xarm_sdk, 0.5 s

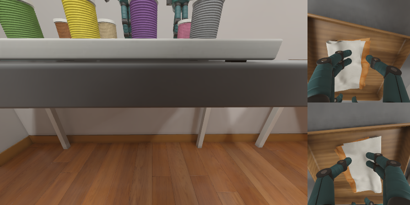R 636 -90 75, 2 -1 -100, -100 1 -2, 34, tips 0 -26 146, 12 25 147, -12 25 147. L 642 92 78, 8 1 -100, 99 15 8, 33, tips 0 26 145, 12 -25 146, -12 -25 147. Base. Head 0 23. Camera 176 0 3, 92 0 -39, 0 -100 0
right.set_servo_cartesian([636.4, -89.9, 75.2, -178.8, -0.4, -90.8])
right.set_gripper_position(228)
right.move_thumb(0.0, -25.9, 145.6)
right.move_index(11.5, 24.9, 146.6)
right.move_middle(-11.5, 25.3, 146.9)
left.set_servo_cartesian([641.8, 91.7, 77.7, 175.6, 0.2, 98.9])
left.set_gripper_position(225)
left.move_thumb(0.0, 25.8, 145.2)
left.move_index(11.5, -24.6, 146.4)
left.move_middle(-11.5, -24.6, 146.6)
base.move(0.0, 0.0, 0.0)
head.move(0.1, 22.9)

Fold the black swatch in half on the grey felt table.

right.set_servo_cartesian([615.2, -85.2, 89.9, -178.6, 0.0, -89.7])
right.set_gripper_position(229)
right.move_thumb(0.0, -26.0, 145.5)
right.move_index(11.5, 25.1, 146.5)
right.move_middle(-11.5, 25.4, 146.9)
left.set_servo_cartesian([616.3, 79.8, 91.0, 177.8, 0.3, 91.2])
left.move_thumb(0.0, 26.0, 145.2)
left.move_index(11.5, -24.7, 146.4)
left.move_middle(-11.5, -24.7, 146.5)
base.move(0.0, 0.1, 0.0)
